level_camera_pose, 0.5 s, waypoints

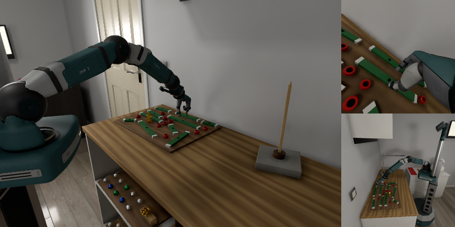R 54 430 1146, -9 99 10, 75 0 66, 24, tips 15 20 125, 15 74 125, 6 43 75. Base. Camera 1322, -1 35 94, 100 4 0
R513608537491599510575500566024t500500500i500500500m500500500 B500500500

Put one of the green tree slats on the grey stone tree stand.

R513618538491599510574500567024t500499500i499500500
